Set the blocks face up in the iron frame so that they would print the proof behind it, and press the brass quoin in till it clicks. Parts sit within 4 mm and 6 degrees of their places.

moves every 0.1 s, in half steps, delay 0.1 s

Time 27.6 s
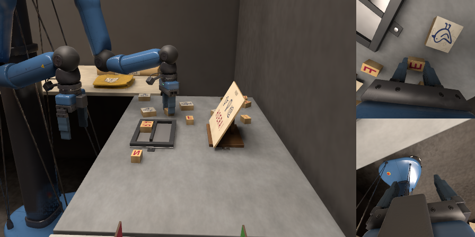C521 R418595474500600500478500402094e344553501 L490602549500600500457500590040e420557585

L490462473500528500500
L483470449500554500500
L474482431501576502500
L470492420501588502500
L468498414498594501500
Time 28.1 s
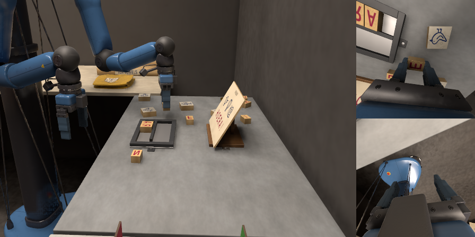C521 R417595474500600500478500402094e344553501 L487594539500600501494499600040e422556581

L469500416498594501500
L469498416500594500500
L469498416500594500500
L469500416498594501500
L470500417498594501500
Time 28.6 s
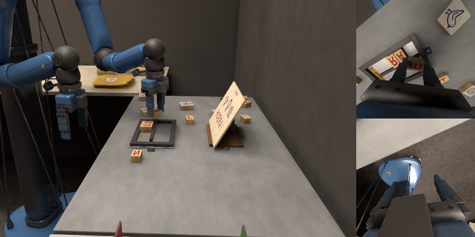C521 R418595474500600500478500402094e344553501 L478594516500600501574499567040e424553571

L473500425498584501500
L477500436500570500500
L483502454499550498500
L490502476497528499500
L495502491498512501500
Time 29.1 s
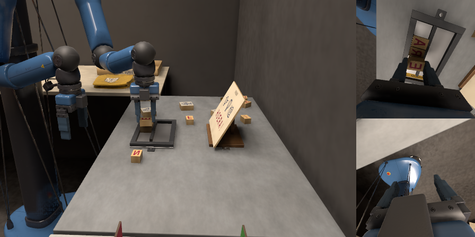C521 R418595474500600500478500402094e344553501 L472594498500600501600500506040e425549560

L499504498
L500504500
L501504502500500500500
hold
hold
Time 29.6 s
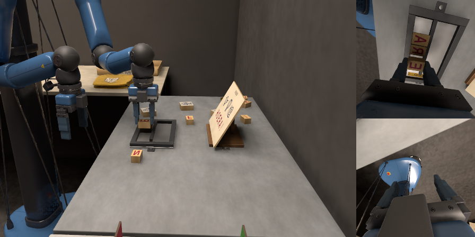C521 R418595474500600500478500402094e344553501 L471595496500600500600500497040e425549560

hold
L500506500
L503514501
L501518502
L500520500
L500520500
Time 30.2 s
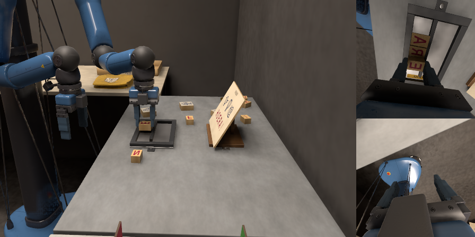C521 R418595474500600500478500402094e344553501 L471598496500600500600500497040e425549560

L500518500
L500514500
L500508500
hold
hold
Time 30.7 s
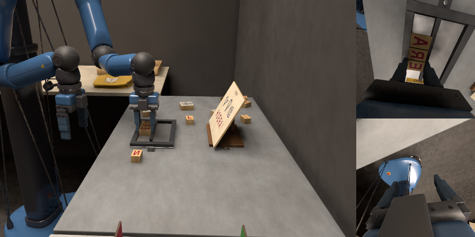C521 R417595474500600500478500402094e344553501 L471602496500600500600500497040e425550560

L500500500
hold
L500500500500500500530
hold
hold
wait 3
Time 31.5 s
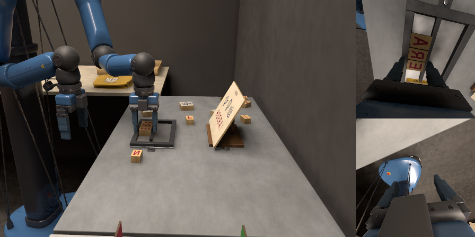C521 R417595474500600500478500402094e344553501 L471603496500600500600500497056e425550560

L498498501
L498488501
L499478503
L499468510500496500500
L499464524500490500500
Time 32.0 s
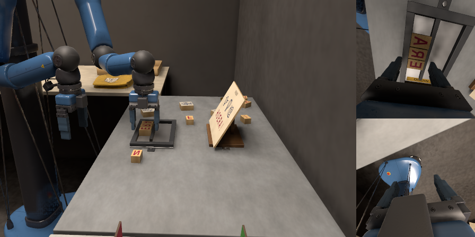C521 R418595474500600500478500402094e344553501 L471600496500600500600500497070e425550561

L493470558500476500500
L490482591500460500500
L489494615501450502500
L486498626501446502500
L484500630503444501500
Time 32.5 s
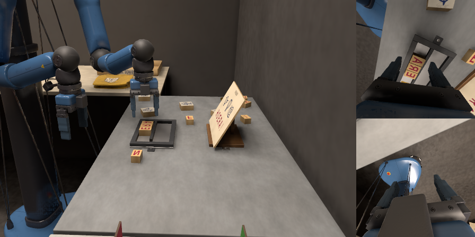C521 R418595474500600500478500402094e345553501 L470594514500600500597500524070e419555573

L485502629502442499500
L485502629500442500500
L486500631501442502500
L486500631503444501500
L486502631503444501500
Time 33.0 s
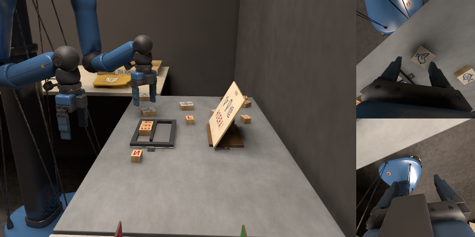C521 R417595474500600500478500402094e345553502 L466594550500600499571501570070e403560593

L485502629502442499500
L485500629502442499500
L485502629503444501500
L488506625503446501500
L489510608503452501500
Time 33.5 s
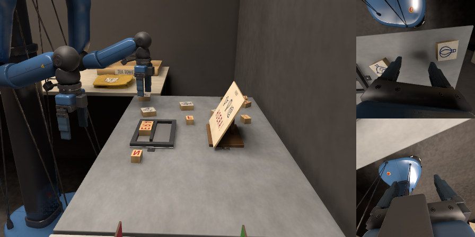C521 R417595474500600500478500402094e344553502 L462594585500600499525501597070e386559597

L491514585502462499500
L494514555502476499500
L498510527503488501500
L499506510
L502504503
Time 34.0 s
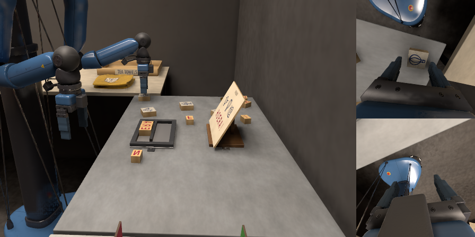C521 R417595474500600500478500402094e344553501 L459597604500600500496500600070e383558592

hold
L500500500
hold
hold
L498508501
L498516501
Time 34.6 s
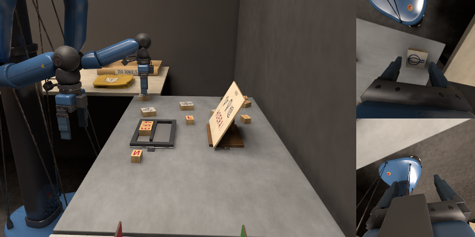C521 R417595474500600500478500402094e344553501 L459597604500600501495499600070e383558592

L499522503
L499522503
L498520501
L500516500
L500510500
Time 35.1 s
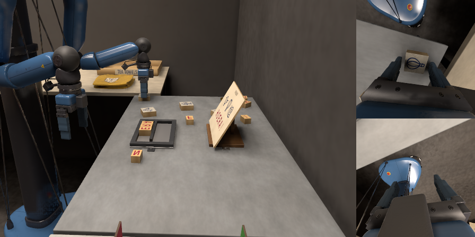C521 R418595474500600500478500402094e344553501 L459603605500600501495499600070e382558592

hold
L499502498
hold
L500500500
hold
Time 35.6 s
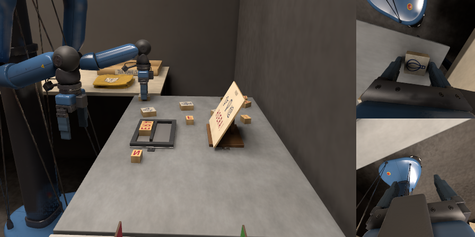C521 R417595474500600500478500402094e344553501 L459604605500600501495499600070e381558592

hold
hold
L500500500498500501472
hold
hold
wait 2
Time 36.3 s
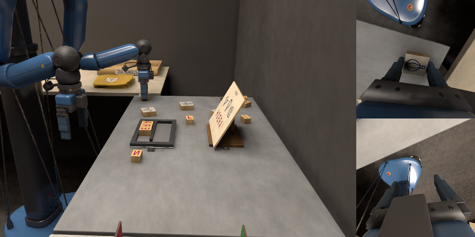C521 R417595474500600500478500402094e344553501 L459604605499600500495500600055e382558592

hold
L500492500
L500482500
L501472494499498498500
L503462486500494500500
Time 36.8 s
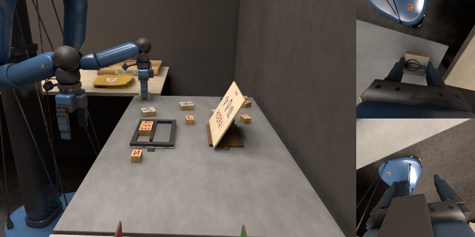C521 R418595474500600500478500402094e344553501 L459602604500600500495500600054e382558592

L511460460500484500500
L520468426500470500500
L527482399500460500500
L531492382498454501500
L531498375497450499500
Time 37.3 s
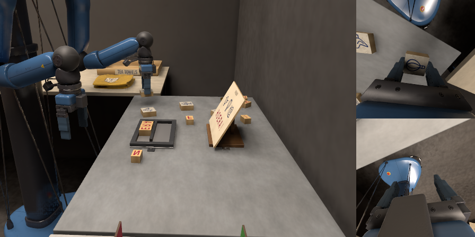C521 R417595474500600500478500402094e344553501 L464594587500600501470499596054e387559596

L533500374497448499500
L533500374498448501500
L533500374498448501500
L532500372499450498500
L532500372499450498500
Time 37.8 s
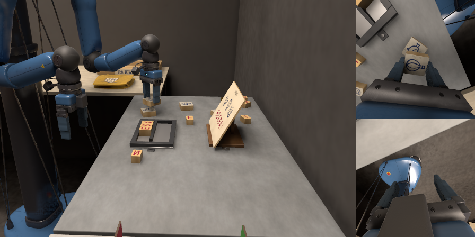C521 R418595474500600500478500402094e344553501 L473594553500600501430500571054e405560592

L533498374497448499500
L534498376497448499500
L534500376498450501500
L533500374498450501500
L530500385499454498500
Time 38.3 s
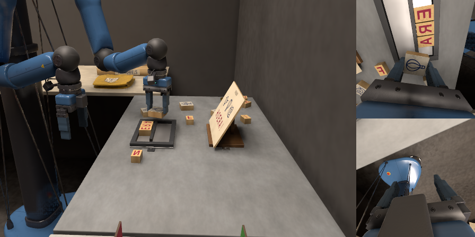C521 R417595474500600500478500402094e344553501 L482594518500600501405499531054e423554574

L525502407499462498500
L518502435499472498500
L510502463497484499500
L505502485497492499500
L502504496
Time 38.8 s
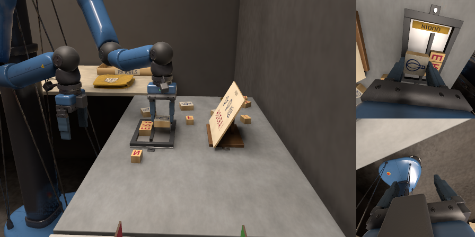C521 R418595474500600500478500402094e344553501 L486595499500600500400500504054e433546558

L500506500
hold
hold
hold
L501508502
L501514502
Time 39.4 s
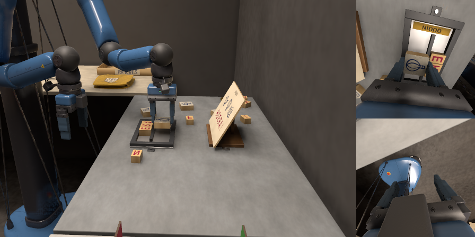C521 R418595474500600500478500402094e344553501 L487596499500600500400500504054e433546558

L498518501
L498520501
L500520500
L500516500
L500512500
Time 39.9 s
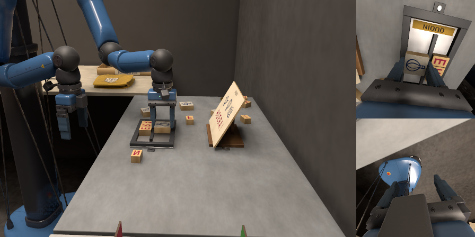C521 R418595474500600500478500402094e344553501 L487601499500600500400500504054e433546559

L500508500
L500504500
hold
hold
L500500500501500502510
L500500500501500502503
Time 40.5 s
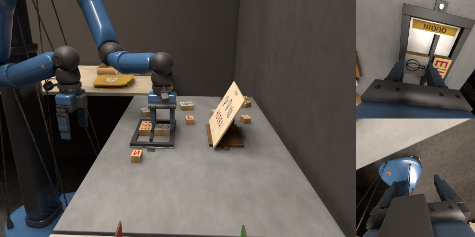C521 R417595474500600500478500402094e344553501 L487603499500600500400500504054e433546559

L500494500
L500484500
L497474502
L498464504
L493464519502496499500
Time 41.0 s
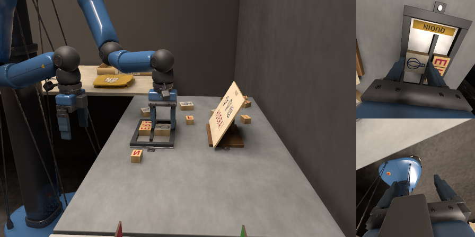C521 R418595474500600500478500402094e344553501 L487600499500600500400500504057e433546558

L486476542502492499500
L476488569500488500500
L469496592500482500500
L465500606500478500500
L463500612500478500500
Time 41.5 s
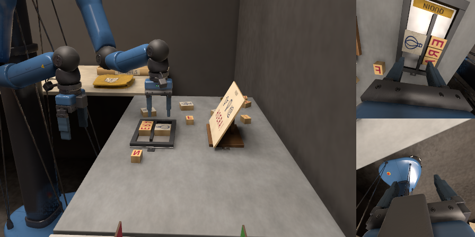C521 R418595474500600500478500402094e344553501 L483594510500600500400500497057e426552568

L462502610500480500500
L463504607501480502500
L466508598501480502500
L473512582503482501500
L482514558503488501500
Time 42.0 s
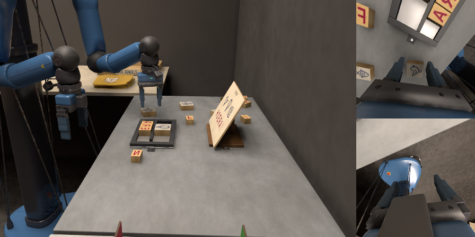C521 R417595474500600500478500402094e345553502 L473594540500600499403500477057e410559588

L489512532
L494510513500498500500
hold
L500502500
hold
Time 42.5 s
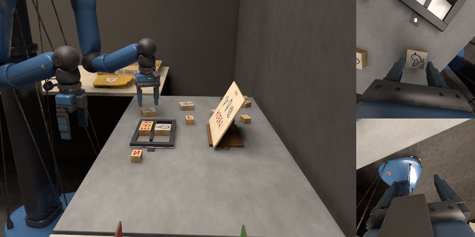C521 R417595474500600500478500402094e344553501 L469597551500600500405500469057e404560592

hold
hold
L501508497500498500514
L501516497
L499520498
L500522500
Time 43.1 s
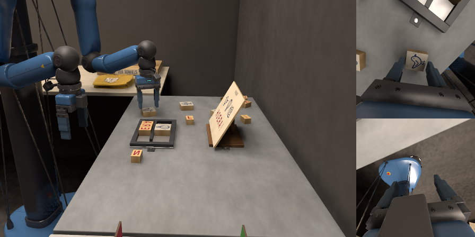C521 R417595474500600500478500402094e344553501 L469599551500600500405500469057e404560592

L500520500
L500516500
L500510500
hold
L500502500
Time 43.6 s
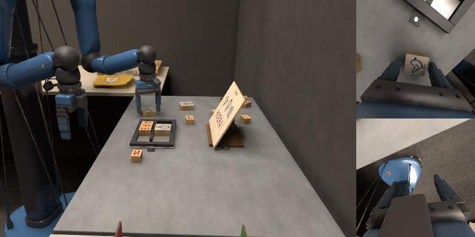C521 R417595474500600500478500402094e344553501 L469604551500600500405500469071e403560593

hold
hold
hold
L500498500500500500472
hold
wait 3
